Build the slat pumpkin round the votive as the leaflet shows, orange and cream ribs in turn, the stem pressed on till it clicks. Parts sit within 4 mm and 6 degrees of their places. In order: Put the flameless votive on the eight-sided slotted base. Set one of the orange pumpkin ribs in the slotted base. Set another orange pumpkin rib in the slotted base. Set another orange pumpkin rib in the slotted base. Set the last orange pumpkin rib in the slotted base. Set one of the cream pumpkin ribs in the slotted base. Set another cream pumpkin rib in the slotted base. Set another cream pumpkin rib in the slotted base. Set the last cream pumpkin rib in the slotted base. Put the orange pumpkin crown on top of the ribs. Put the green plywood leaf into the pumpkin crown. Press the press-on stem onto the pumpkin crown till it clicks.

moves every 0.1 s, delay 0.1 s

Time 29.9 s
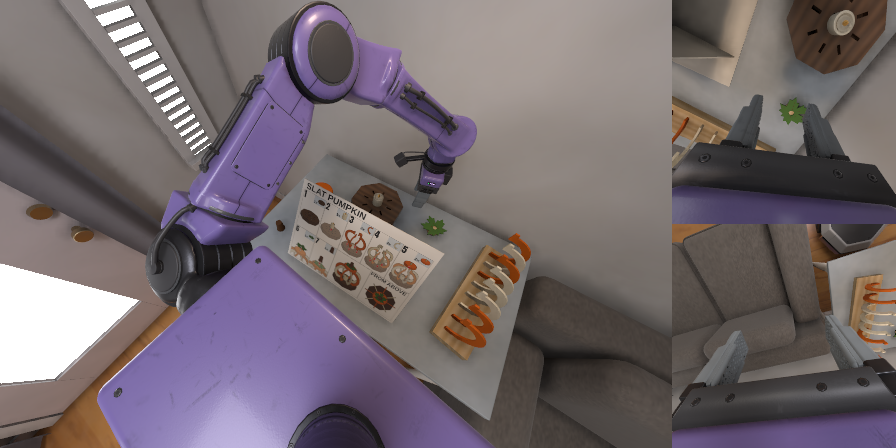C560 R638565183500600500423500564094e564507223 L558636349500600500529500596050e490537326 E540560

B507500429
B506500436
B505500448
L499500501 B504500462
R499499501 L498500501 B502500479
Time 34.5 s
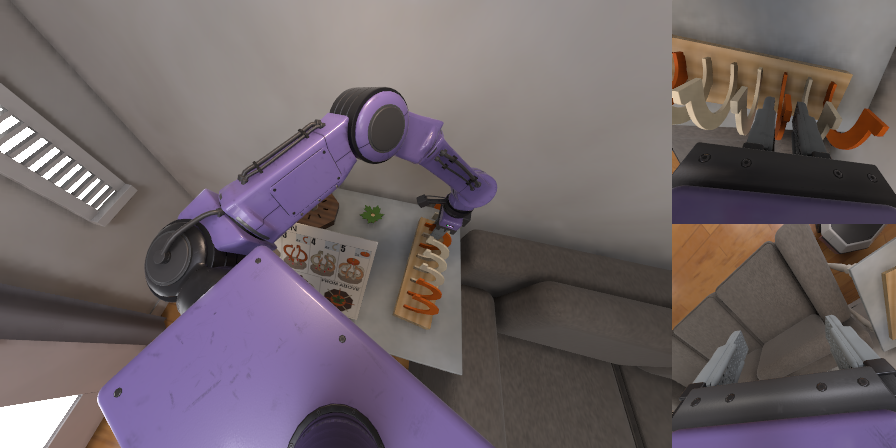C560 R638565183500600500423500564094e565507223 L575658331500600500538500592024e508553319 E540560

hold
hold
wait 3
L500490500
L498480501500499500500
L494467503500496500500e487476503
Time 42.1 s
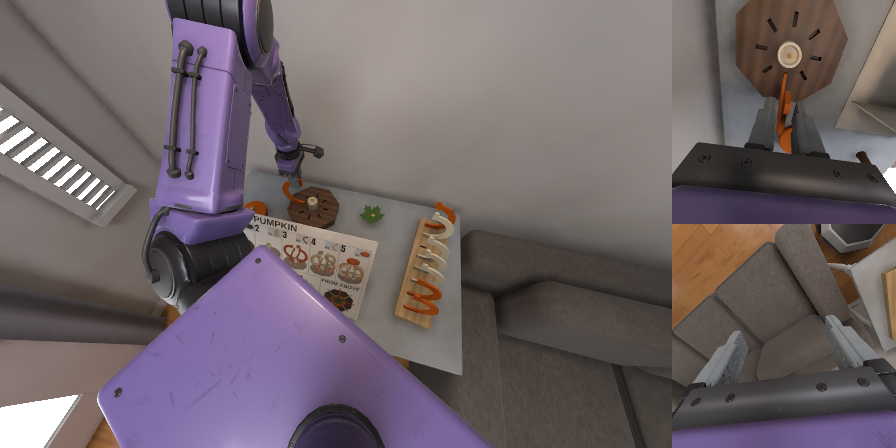C560 R638565183500600500423500564094e565507223 L464651376501600500473500404022e466526329 E540560

L549479490499538500503
L558493487499545501500
L560498488499547500500
L560501488500547500500
L560501488500547499500
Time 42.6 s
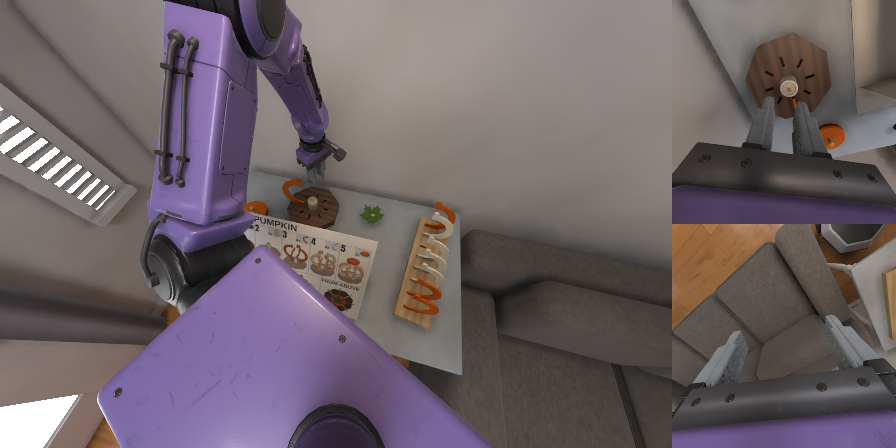C560 R638565183500600500423500564094e565507223 L484642372500600500426500433025e472520322 E540560

L560501487500546500500
L560500487500546500500
L560500487500546500500
L560501487500547499500
L560501488500547499500
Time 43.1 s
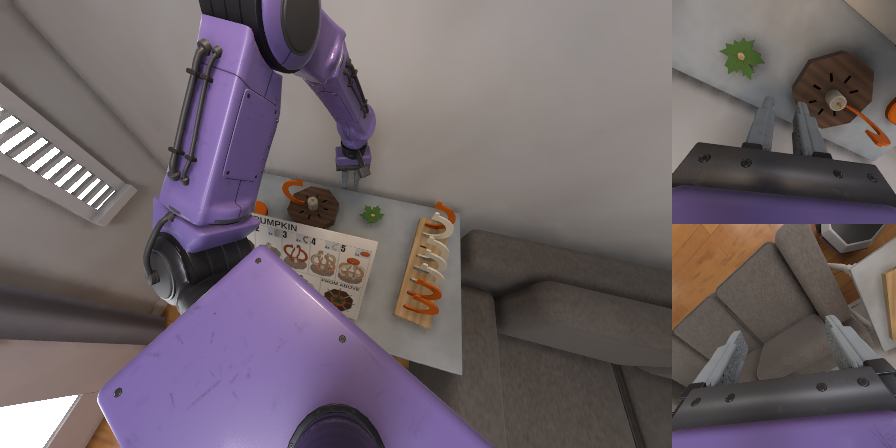C560 R638565183500600500423500564094e565507223 L511642366499600500400499499025e480523321 E540560

L560501488500547499500
L560501488500546499500
L560501487500546500500
L560501487500546500500
L561501487500547500500
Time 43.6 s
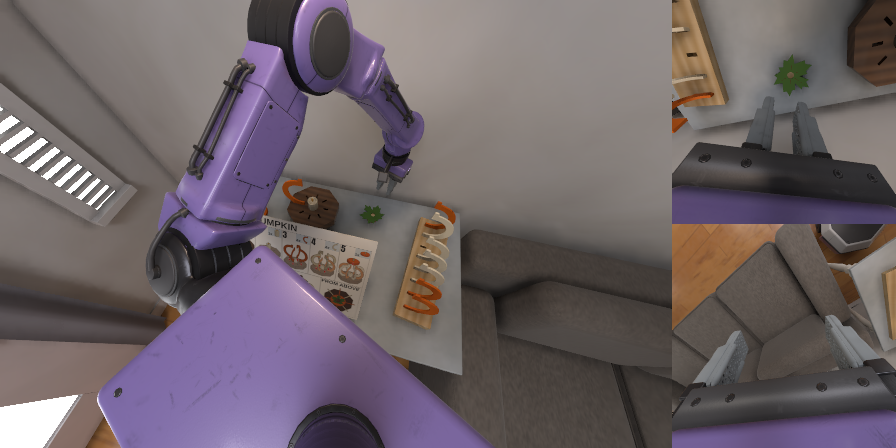C560 R638565183500600500423500564094e565507223 L538642361499600500425500567025e489531323 E540560

L560501488500547499500
L560501488500546499500
L557501488500545499500
L555501488500542499500
L548501490500537499500
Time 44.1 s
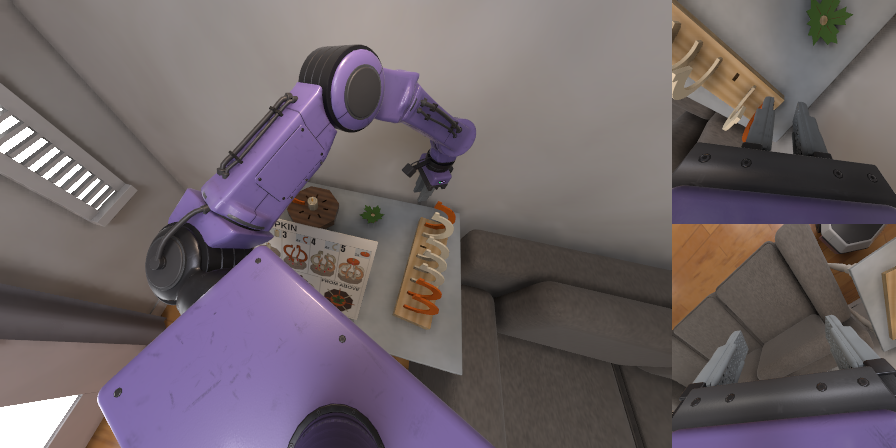C560 R638565183500600500423500564094e565507223 L565643355499600500489500599025e500546324 E540560

L540502492500531499500
L530502494500524499500
L522502496500518499500
L513501497
L506501499501504500500
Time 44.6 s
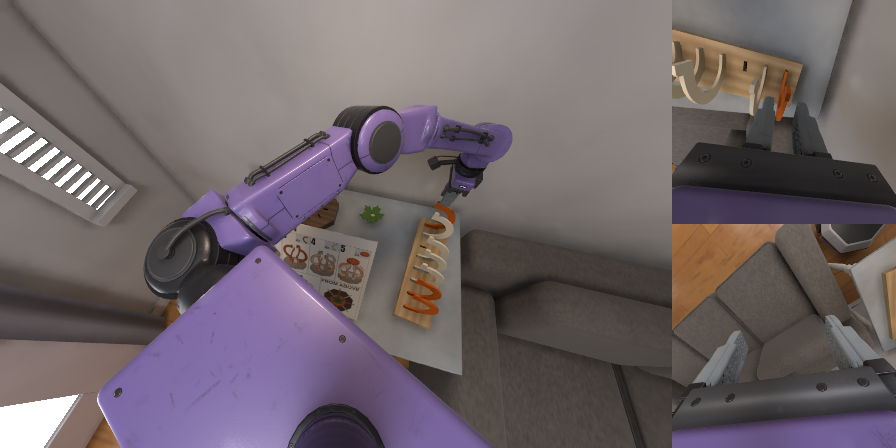C560 R638565183500600500423500564094e564507223 L582643352499600499535501594025e509562320 E540560

hold
hold
hold
L500508500
L500517500
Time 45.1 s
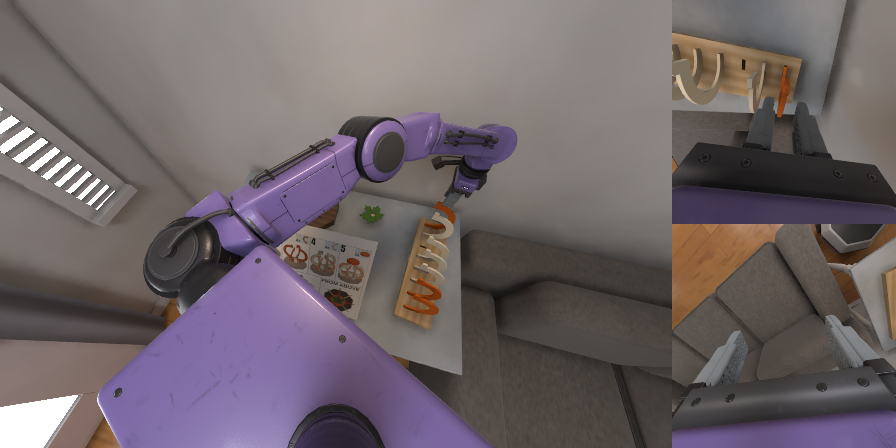C560 R638565183500600500423500564094e565507223 L584644351499600500539500592025e511564319 E540560

L499527500
L499530500
L500528500
L501522500
L500513500
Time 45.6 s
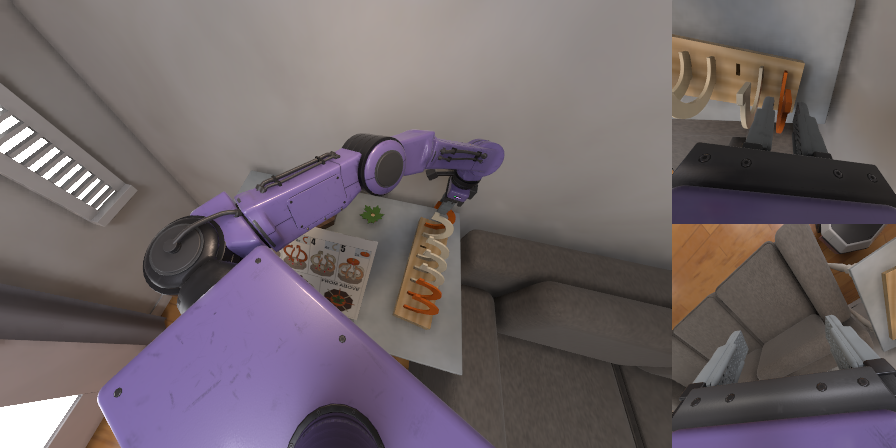C560 R638565183500600500423500564094e565507223 L584655351499600500538500592025e512571318 E540560

hold
hold
L500500500
hold
L500500500500500500475
hold
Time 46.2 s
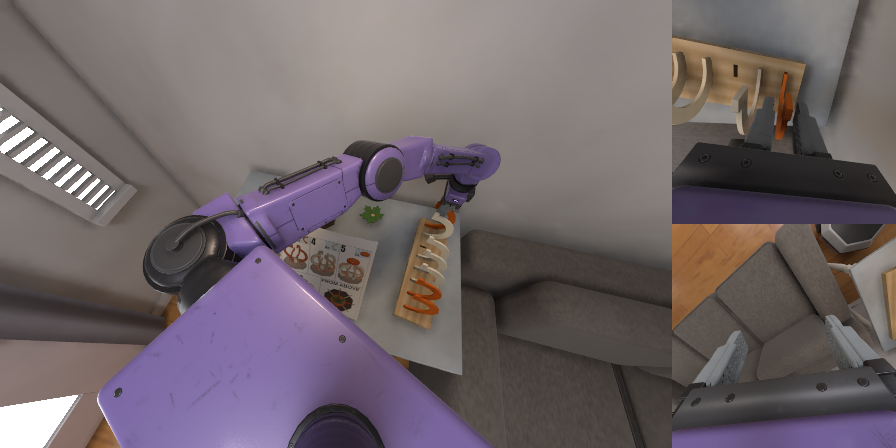C560 R638565183500600500423500564094e565507223 L584658351499600500538500592025e512575317 E540560

hold
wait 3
L500491500
L499481501500499500500
L496469502500498499500
L489464503500495500500
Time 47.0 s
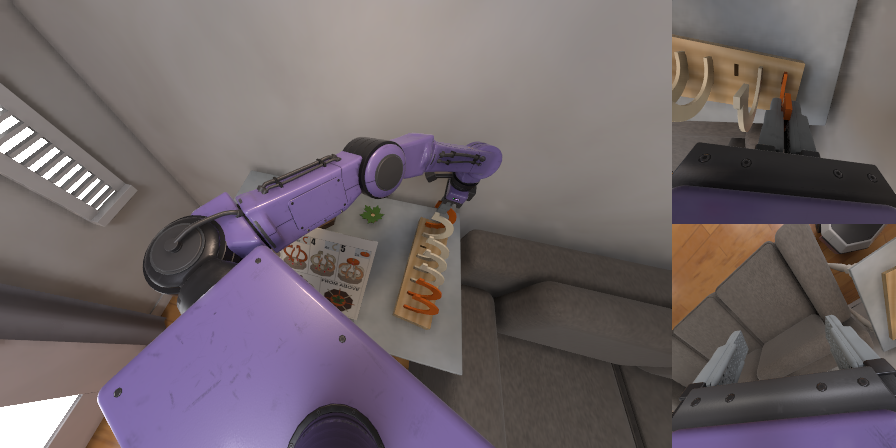C560 R638565183500600500423500564094e564507223 L584655351500600501538500592009e512572318 E540560

L473464508500488500500e476450519
L456468513499480500500e466444521
L441478519499473500500
L433487521499470500500
L429494522499468501500
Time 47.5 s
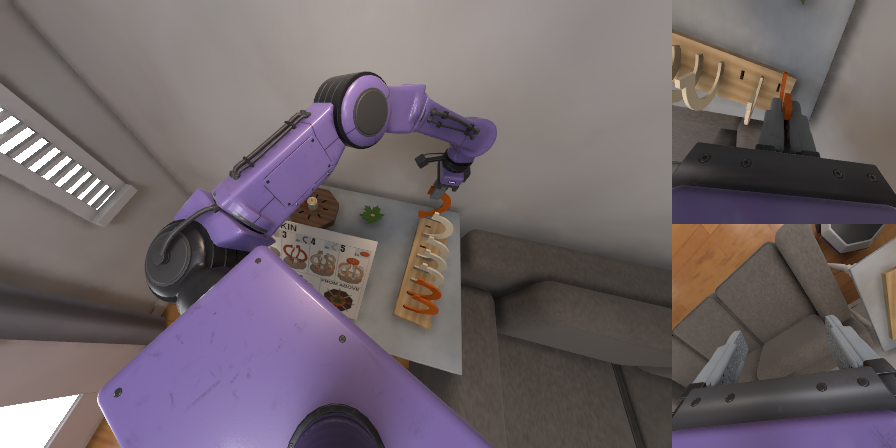C560 R638566183500600500423500564094e564507223 L571641356501600501518499598009e501549325 E540560

L429497522499467501500
L429498523499467501500
L430499523499467501500
L429499523500467501500
L429499523500467501500
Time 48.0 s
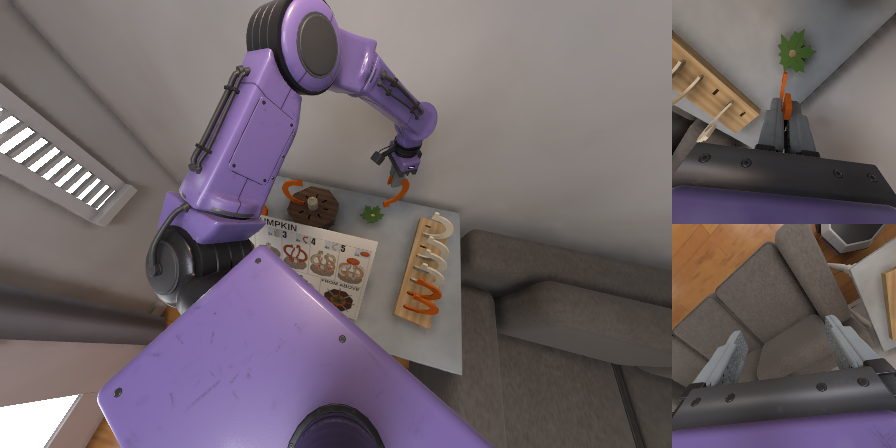C560 R638565183500600500423500564094e565507223 L540639366500600500468500595009e483534329 E540560

L428499523500467501500e463484503
L429498523500467500500e463488503
L429499523500467500500
L430500523500468500500
L432502522499469501500
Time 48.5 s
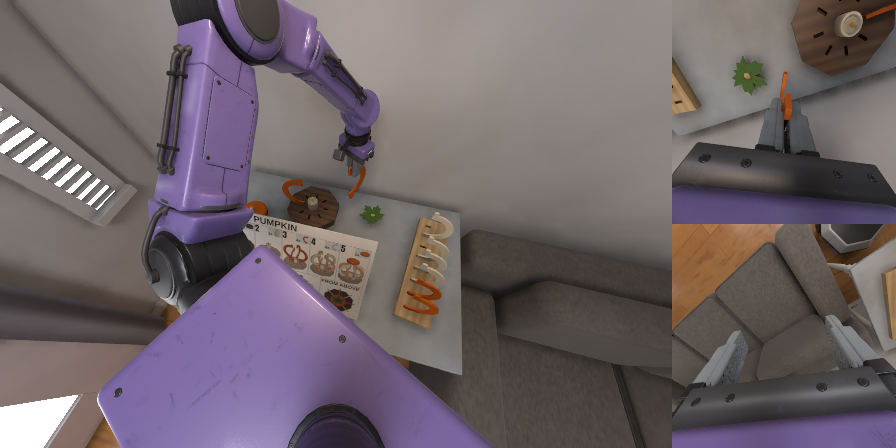C560 R638565183500600500423500564094e565507223 L508638376501600500426500567009e467526330 E540560

L437505521499471501500
L447512518500475501500
L459519514501481501500
L473522509501488501500
L485520505500493501500
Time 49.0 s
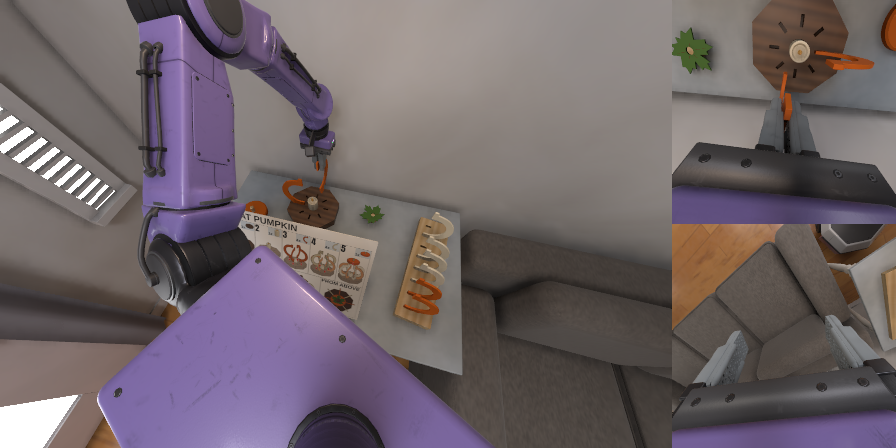C560 R638565183500600500423500564094e565507223 L482642384500600500405500531009e457527331 E540560

L494513502500497500500
hold
hold
hold
L500500500
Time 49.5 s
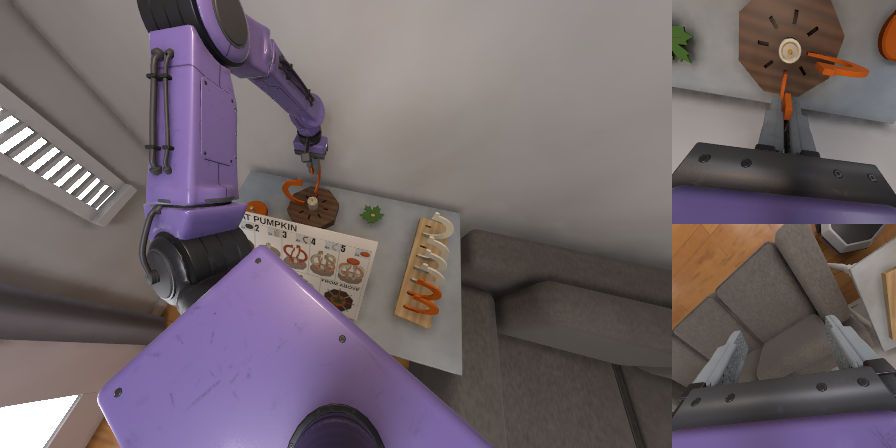C560 R638565183500600500423500564094e565507223 L478647385500600500403500525009e456530334 E540560

L500502500
L500505500
L500506500
L500506500
L500506500
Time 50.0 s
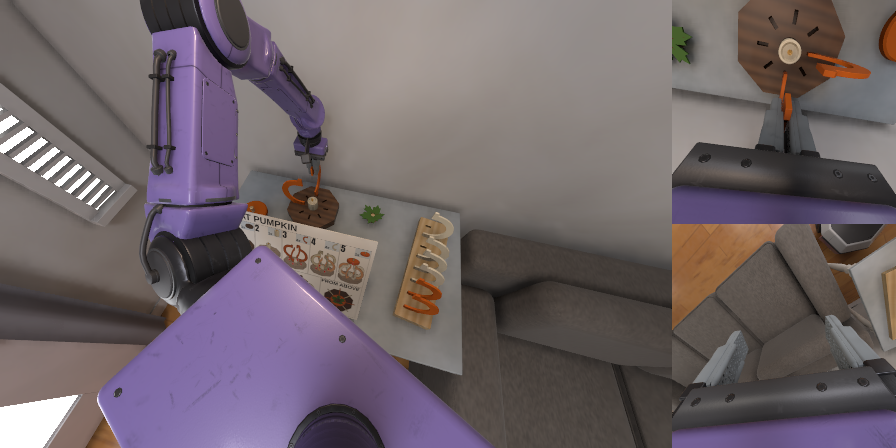C560 R638565183500600500423500564094e565507223 L478649385500600500403500525009e457531334 E540560

L500506499
L500506499
L500506500
L500506500
L500506500
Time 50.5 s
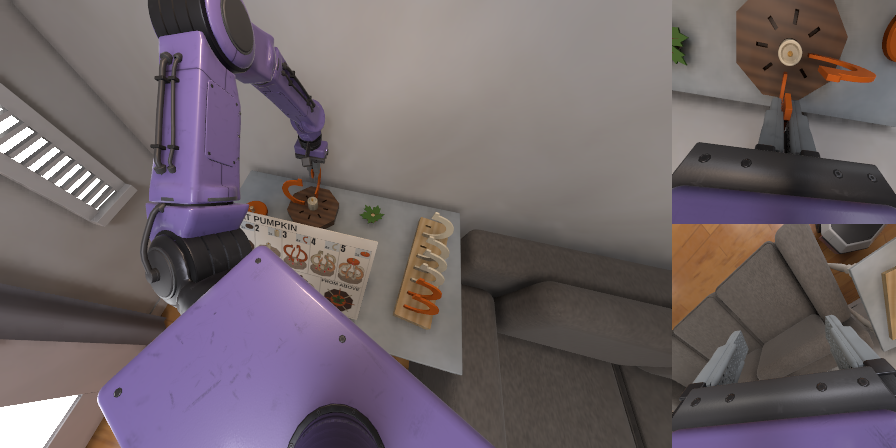C560 R638565183500600500423500564094e565507223 L478652385500600500403500525009e457532336 E540560

L500506500
L500506500
L500506500
L500506500
L500506500
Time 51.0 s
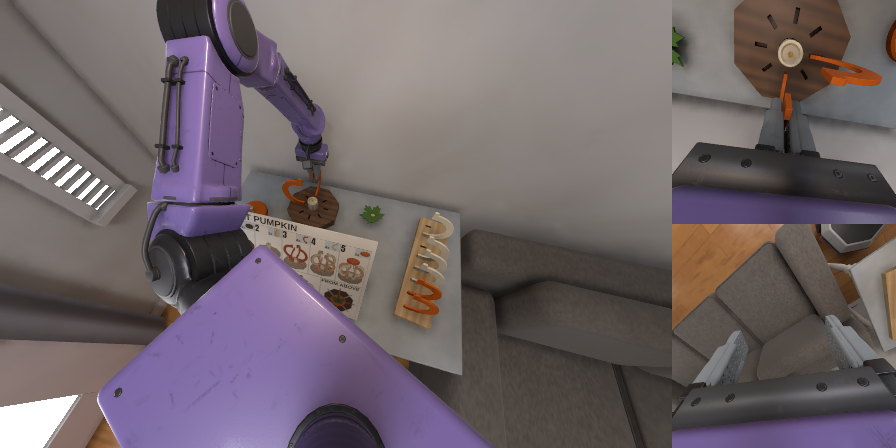C560 R638565183500600500423500564094e565507223 L478654385500600500403500525009e458534337 E540560

L500506500
hold
hold
hold
L499503500
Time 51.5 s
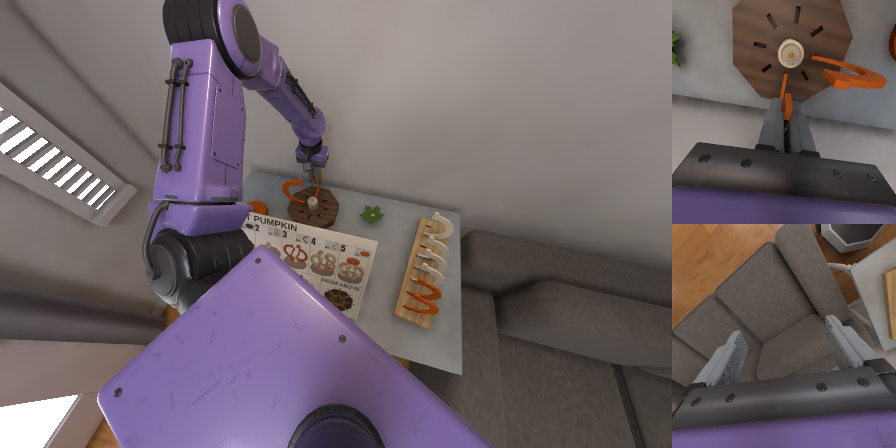C560 R638565183500600500423500564094e565507224 L478656386500600500403500525009e458535338 E540560

hold
L500500500
hold
hold
hold
hold
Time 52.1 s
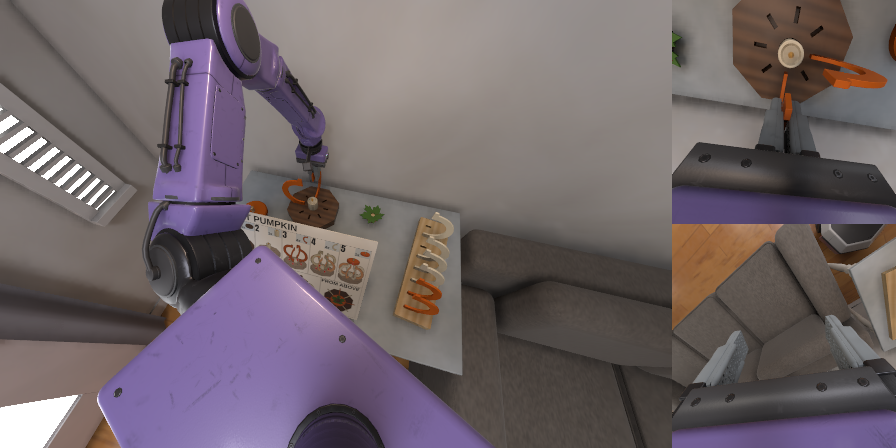C560 R638565183500600500423500564094e565507223 L478656385500600500403500525009e458535337 E540560

hold
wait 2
L500500500500500500513
hold
hold
L500495500
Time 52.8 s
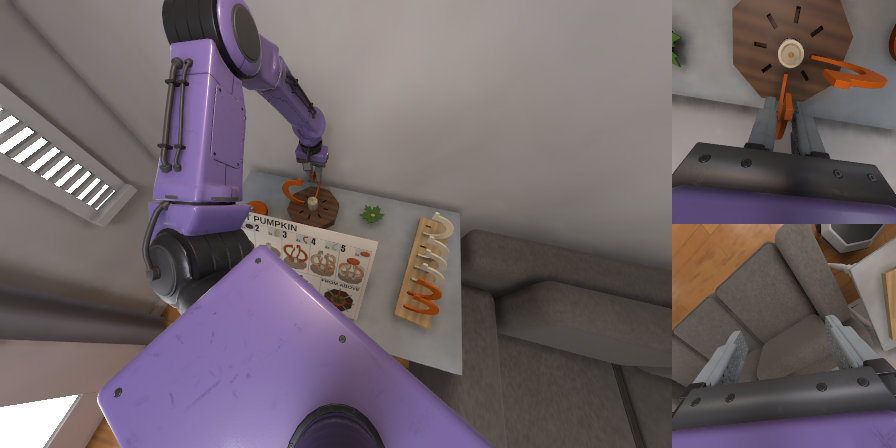C560 R638565183500600500423500564094e565507223 L478656385500600500403500525022e458535337 E540560

L500486499
L501472498500501500500
L503459495500502500500
L512455485500508500500
L525461470499515500503
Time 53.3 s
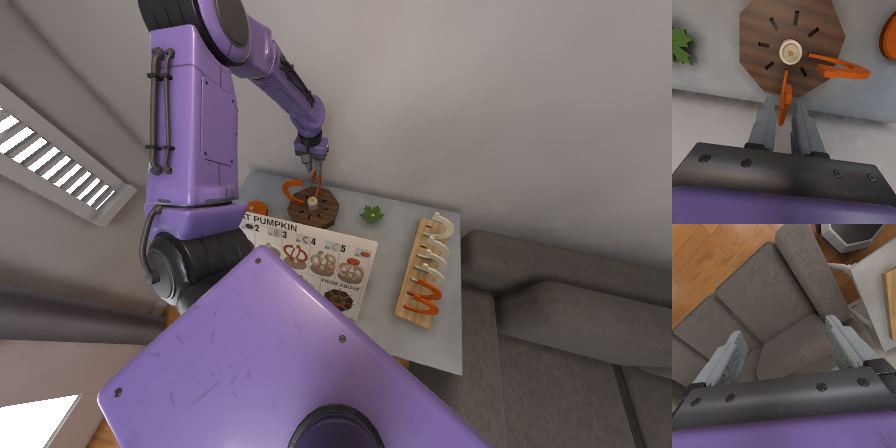C560 R638565183500600500423500564094e565507223 L479645384500600500404500527022e457530333 E540560

L536475456499522501500
L543487448499526501500
L546496444500528500500
L546499444500529500500
L546500443500529500500e518491485
